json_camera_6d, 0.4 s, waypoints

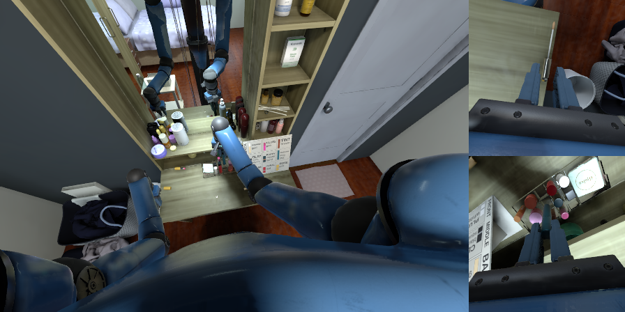R -61 -13 864, 0 53 85, -98 -15 10, 16. L -415 253 843, 5 73 68, -98 16 -9, 23. Base. Camera 893, 0 -53 -85
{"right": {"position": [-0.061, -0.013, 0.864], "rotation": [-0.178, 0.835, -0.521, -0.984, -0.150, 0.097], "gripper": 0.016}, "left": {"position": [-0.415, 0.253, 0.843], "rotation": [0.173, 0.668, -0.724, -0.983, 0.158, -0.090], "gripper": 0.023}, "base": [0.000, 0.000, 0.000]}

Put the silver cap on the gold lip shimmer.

{"right": {"position": [-0.061, -0.010, 0.868], "rotation": [-0.183, 0.832, -0.524, -0.983, -0.154, 0.100], "gripper": 0.000}, "left": {"position": [-0.415, 0.255, 0.846], "rotation": [0.181, 0.664, -0.726, -0.982, 0.160, -0.098], "gripper": 0.023}, "base": [0.000, 0.000, 0.000]}
